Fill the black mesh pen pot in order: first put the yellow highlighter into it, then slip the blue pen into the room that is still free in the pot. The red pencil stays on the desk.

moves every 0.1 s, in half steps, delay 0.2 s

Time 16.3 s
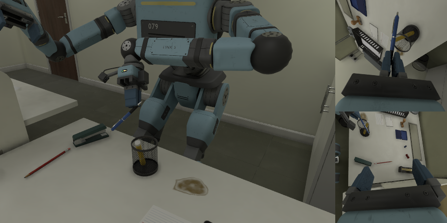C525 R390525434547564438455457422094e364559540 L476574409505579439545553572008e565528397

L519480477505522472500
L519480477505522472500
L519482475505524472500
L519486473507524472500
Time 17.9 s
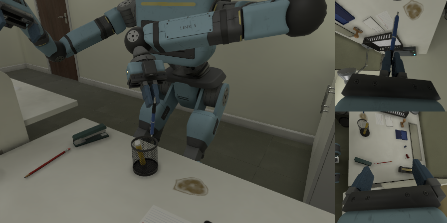C525 R390525434547564438455457422094e363559540 L492564389523578442593500537008e577509397

L500538510500492500500e486512498
L496556514500492500500
L493568518500494500500
L491572518500496500500
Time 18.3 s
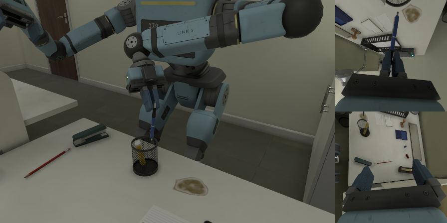C525 R390525434547564438455457422094e364559540 L491572391526578443591500542008e574512396

L491570518
L491566518
L491562518
L494552514e482524501
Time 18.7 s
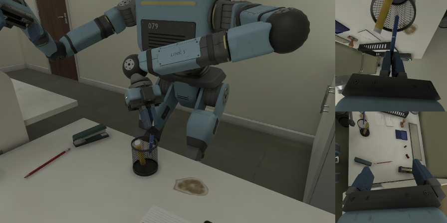C525 R390525434547564438455457422094e364559540 L489587395527578444590500543008e569521396

L496540510e484514501
L496528508
L498520506500500500510
hold
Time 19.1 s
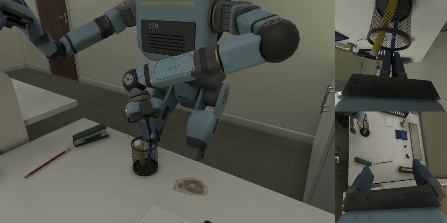C525 R390525434547564438455457422094e364559540 L488596397527578444590500543008e566525397

hold
L500502500
hold
hold
